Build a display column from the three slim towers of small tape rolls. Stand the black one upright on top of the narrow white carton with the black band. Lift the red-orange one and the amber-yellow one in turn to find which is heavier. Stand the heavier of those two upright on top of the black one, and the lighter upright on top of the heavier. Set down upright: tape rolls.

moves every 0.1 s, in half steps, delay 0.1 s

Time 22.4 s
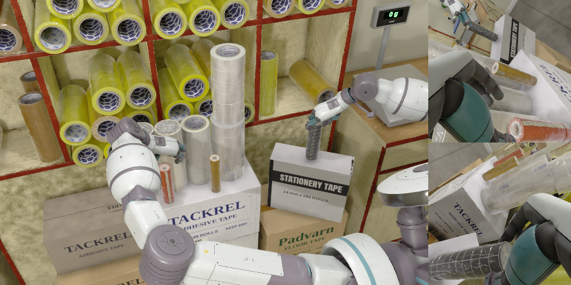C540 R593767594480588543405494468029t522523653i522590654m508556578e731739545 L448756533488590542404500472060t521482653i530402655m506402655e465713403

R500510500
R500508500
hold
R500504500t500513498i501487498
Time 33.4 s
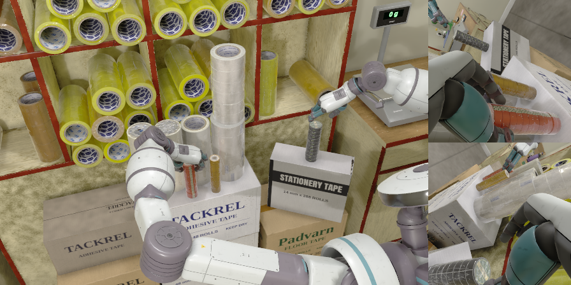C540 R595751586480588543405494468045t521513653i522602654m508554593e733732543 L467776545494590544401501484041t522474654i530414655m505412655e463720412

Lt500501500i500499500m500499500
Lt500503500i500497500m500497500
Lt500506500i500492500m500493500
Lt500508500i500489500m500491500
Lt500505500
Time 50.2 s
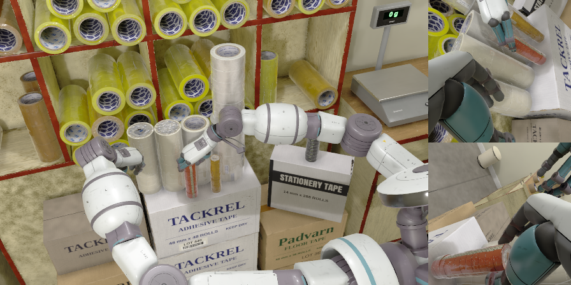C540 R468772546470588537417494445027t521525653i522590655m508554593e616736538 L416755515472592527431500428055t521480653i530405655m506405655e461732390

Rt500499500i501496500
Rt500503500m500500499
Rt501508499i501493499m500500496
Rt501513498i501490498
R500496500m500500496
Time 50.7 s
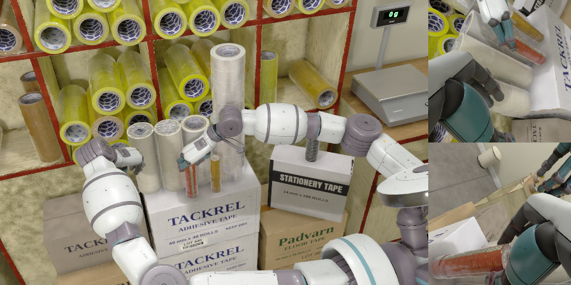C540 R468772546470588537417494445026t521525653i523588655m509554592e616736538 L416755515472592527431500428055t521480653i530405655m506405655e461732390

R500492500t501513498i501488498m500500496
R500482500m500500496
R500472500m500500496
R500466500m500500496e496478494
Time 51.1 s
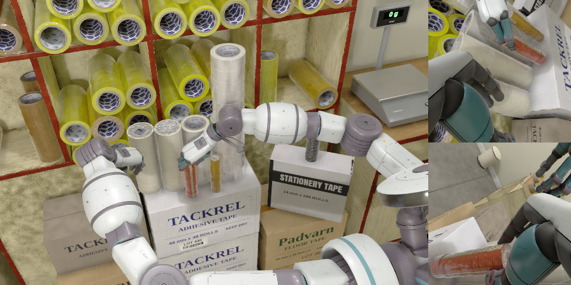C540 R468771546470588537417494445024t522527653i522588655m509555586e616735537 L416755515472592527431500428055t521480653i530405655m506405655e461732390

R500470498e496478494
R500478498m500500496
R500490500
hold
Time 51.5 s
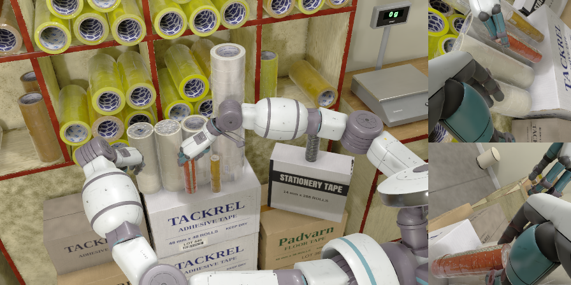C540 R468765546470588537417494445024t522527653i522588655m509555582e616732536 L416755515472592527431500428055t521480653i530405655m506405655e461731390

Rm500501498
hold
R507494491
R521488480
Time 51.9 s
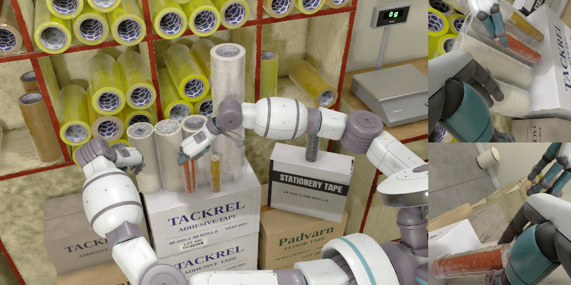C540 R468765546470588537417494445025t522527653i522588655m509556579e615732536 L416755515472592527431500428055t521480653i530405655m506405655e461731390

R538476467
R555468456e556466524
R573458452498502500500e570454527
R585452456498504500500e580448526
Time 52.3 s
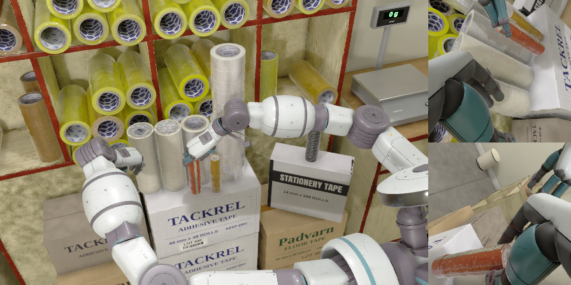C540 R475761540469588537417494445025t522527653i522588655m509556579e623728540 L416755515472592527431500428055t521480653i530405655m506405655e461731390

R594450469498504500500e588452525
R599448487498506498500e592458523
R603450504498506498500e594464521
R602452518498506498500e592468517
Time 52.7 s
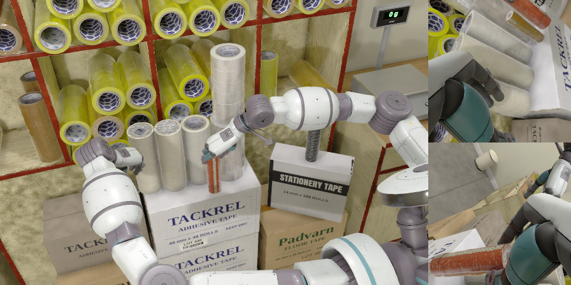C540 R493751534470588538415493448025t522527653i522588655m509556579e641718545 L416755515472592527431500428055t521480653i530405655m506405655e461731390

R599454533498508498500e593476515
R595456543498508498500e591484513
R594458549500508498500e589492511
R592458555500508498500e587492508
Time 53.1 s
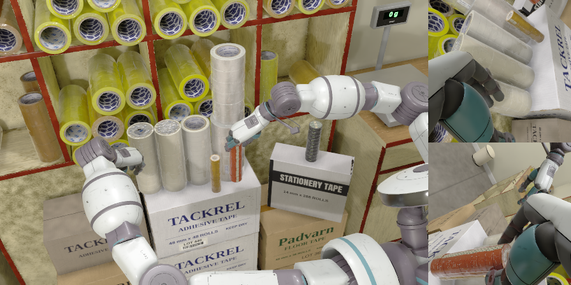C540 R514742539472588539412493452025t522527653i522588655m509556579e660713549 L416755515472592527431500428055t521480653i530405655m506405655e461731390

R591460559498508498500e583492504
R589460564498508498500e580496502
R587462564500506500500e576498500
R587464566500506500500
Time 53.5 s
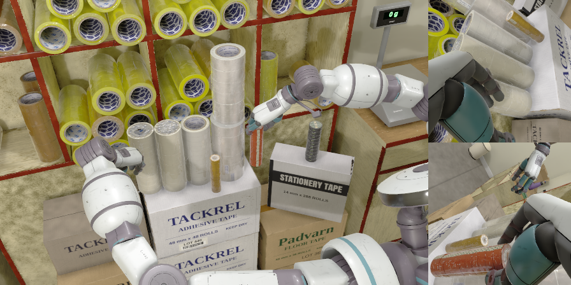C540 R533734551474588540410493457025t522527653i522588655m509556579e678711550 L416755515472592527431500428055t521480653i530405655m506405655e461731390

R587464566500508498500
R587468566500508498500e566504495
R585468564500506498500e564504493
R587468564500506498500e564504491
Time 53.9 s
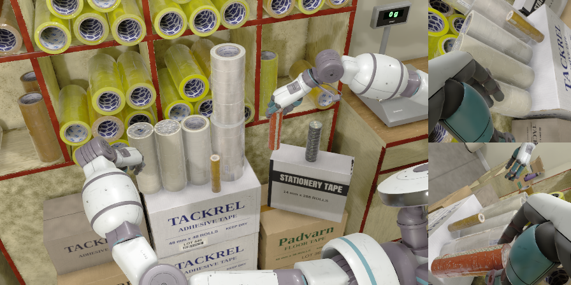C540 R551727564476588541408493461025t522527653i522588655m509556579e693713549 L416755515472592527431500428055t521480653i530405655m506405655e461731390

R589470564500506500500e563504489
R591474563500506500500e561508489
R593480561t499512498e561514489
R593488561500504498500e557516490
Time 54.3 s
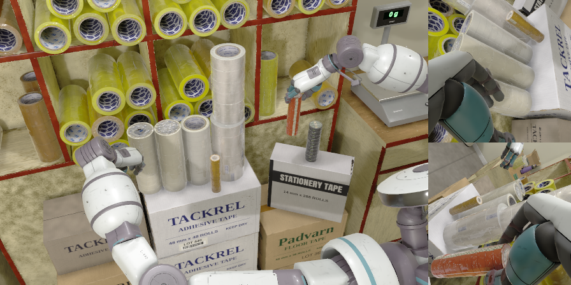C540 R569721578478588542407493465025t522527653i522588655m509556579e707715548 L416755515472592527431500428055t521480653i530405655m506405655e461731390

R587496560e553520490
R576504552e545518491
R559506542500502500500
R542508529
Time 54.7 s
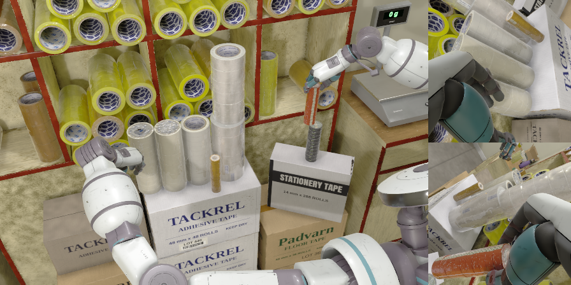C540 R587720590479588542406493466025t521527653i522588655m509556579e718719546 L416755515472592527431500428055t521480653i530405655m506405655e461731390

R523506518
R509502507
hold
hold
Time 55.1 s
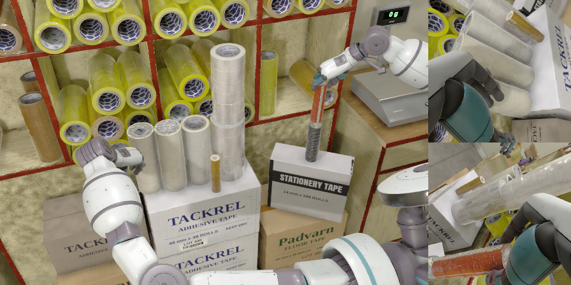C540 R593721594479588543406493467025t521527653i522588655m509556579e721721545 L416755515472592527431500428055t521480653i530405655m506405655e461731390

R500500498 L500500500
hold
hold
R500506498
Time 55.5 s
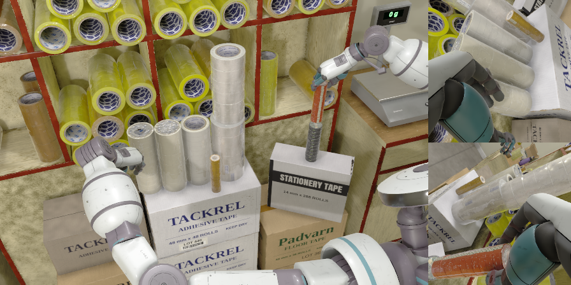C540 R593721594479588543406493467025t521527653i522588655m509556579e721721545 L416755515472592527431500428055t521480653i530405655m506405655e461731390

R500512496
R500516496
R502516498
R502516498
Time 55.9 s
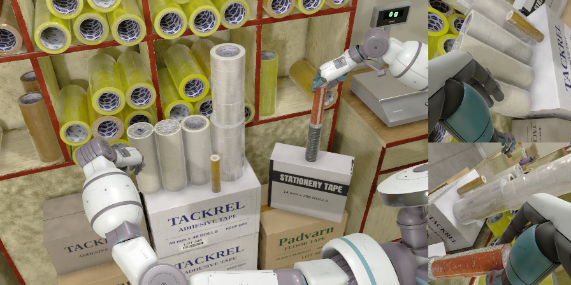C540 R593723593479588543406493467025t521527653i522588655m509556579e722722545 L416755515472592527431500428055t521480653i530405655m506405655e461731390

R500514498
R500512498t502512498
R500508498
R500506498
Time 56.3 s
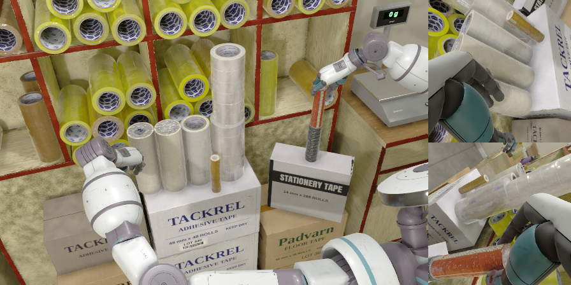C540 R593727593479588543406493467025t521527653i522588655m509556579e723724545 L416755515472592527431500428055t521480653i530405655m506405655e461731390

R500506500t500509498i501491498e502494498
Rt500503500i500497500
Rt500499500i500501500
hold
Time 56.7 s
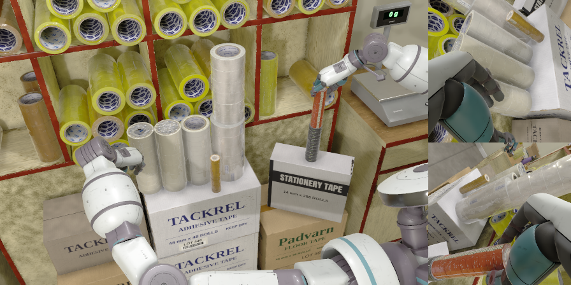C540 R593727593479588543406494467025t521527653i522589655m509556579e724723545 L416755515472592527431500428055t521480653i530405655m506405655e461731390

Rt501499500
Rt501499500i500501500
Rt501497500i500503500
Rt500493500i499507500m500499504
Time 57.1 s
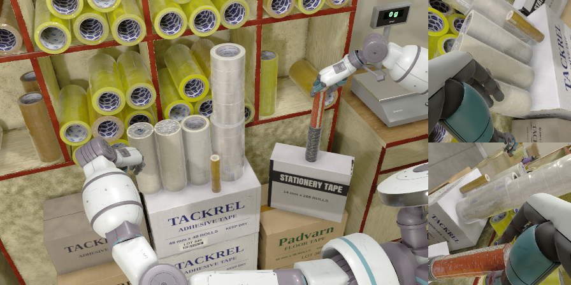C540 R593728593479588543406494467028t521525653i522590655m509556579e724723545 L416755515472592527431500428055t521480653i530405655m506405655e461731390

Rt500492500i499508500m500500507
Rm500500507
Rt500498500m500500508
Rm500500506
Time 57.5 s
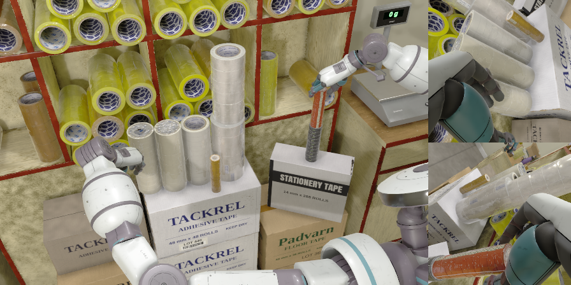C540 R593728593479588543406494467039t521518653i521598655m509555585e724723545 L416755515472592527431500428055t521480653i530405655m506405655e461731390

Rm500499506
hold
hold
R500494500
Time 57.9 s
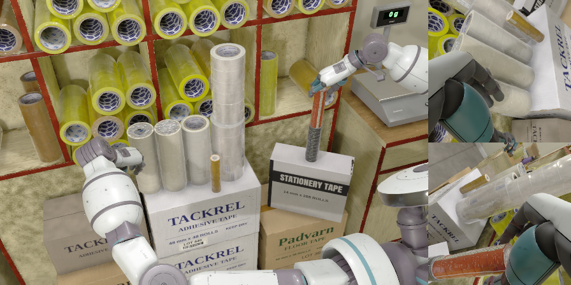C540 R593728593479588543406494467039t521517653i521599655m509554592e724723545 L416755515472592527431500428055t521480653i530405655m506405655e461731390

R500486500
R498474500
R496462498
R489448489
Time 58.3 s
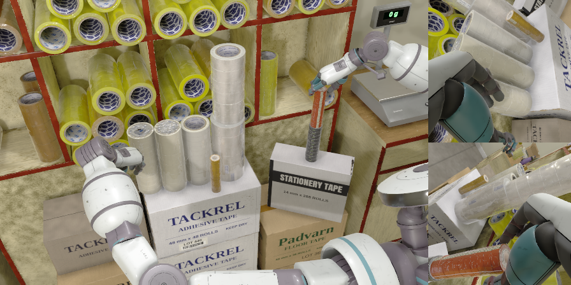C540 R593725593479588543406493467039t521517653i521599655m509554593e723722545 L416755515472592527431500428055t521480653i530405655m506405655e461731390

R476442480t500502500i500498500
R453448463500502498500i501498500e460452499
R430462451500504498500t500506499i501493499m500500498
R413482442500506498500t500502500i500498500m500501500
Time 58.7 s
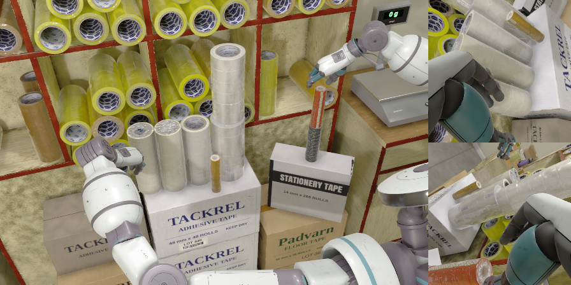C540 R588714589479588542406493468037t521518653i521598655m509554593e717716545 L416755515472592527431500428055t521480653i530405655m506405655e461731390

R405502439500508498500t500504500i500496500e438466505
R401518439500508498500t500499500i500502500m500500501e436466503
R401526439500508498500e434470503
R403536441498508498500e432476503
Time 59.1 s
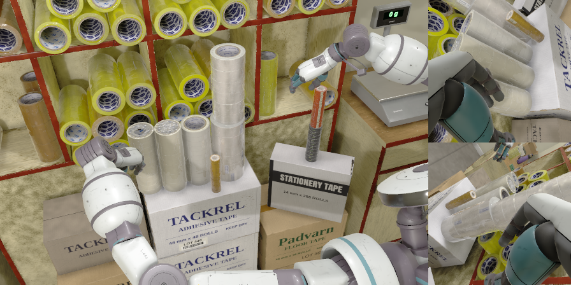C540 R570713577484589543404495473032t521522653i522594655m509555592e704708546 L416755515472592527431500428055t521480653i530405655m506405655e461731390

R405542443498510498500e430478501
R406548449500510498500e426480500
R404550451500510498500e422486500
R404552453500508500500e418488498
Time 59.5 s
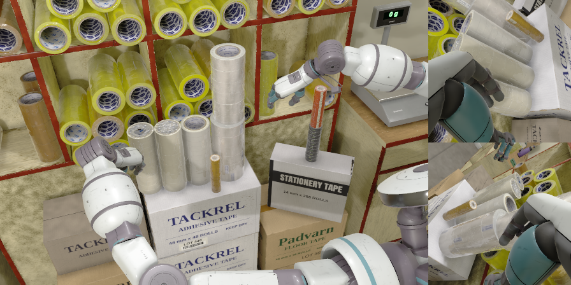C540 R550722565489590543402497480034t521521653i522596654m509554593e689703546 L416755515472592527431500428055t521480653i530405655m506405655e461731390

R404554455500508500500e415492496
R405556459500508498500e411492493
R403556463498508498500e407498491
R403556467500508500500e405500487
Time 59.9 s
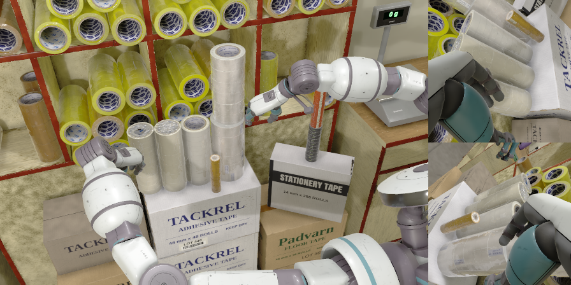C540 R530733556493590543401499486034t521520653i522596654m509554593e671701545 L416755515472592527431500428055t521480653i530405655m506405655e461731390

R402556471500508500500e403508485
R400556473500506500500e400514483
R402556477500504500500e404518481
R410554483
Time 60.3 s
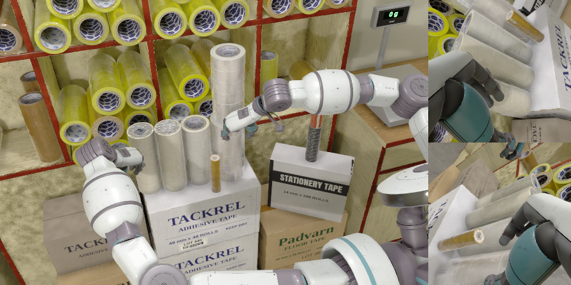C540 R510744550497591542400500492034t521520653i522596654m509554593e650702542 L416755515472592527431500428055t521480653i530405655m506405655e461731390

R423546488500502500500
R443534492
R464522497
R484512499
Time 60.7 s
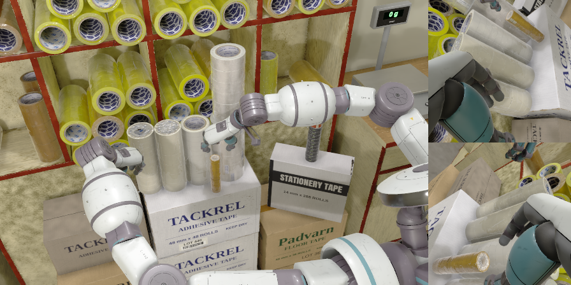C540 R494754547498591541400501493034t521520653i522596654m509554593e634707538 L416755515472592527431500428055t521480653i530405655m506405655e461731390

R494502500
hold
hold
R499512512e502502502
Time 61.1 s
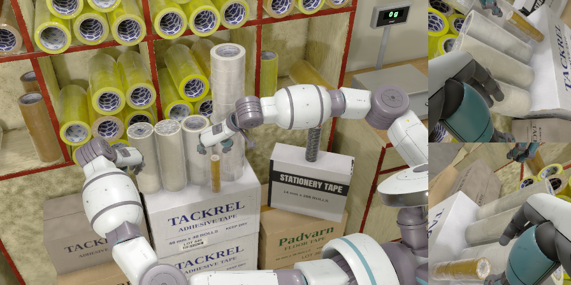C540 R492755546498591542400501493034t521520653i522596654m509554593e631708538 L416755515472592527431500428055t521480653i530405655m506405655e461731390

R498526522502500502500e500512506
R498536530e501538516
R498542528e500558522
R498542520
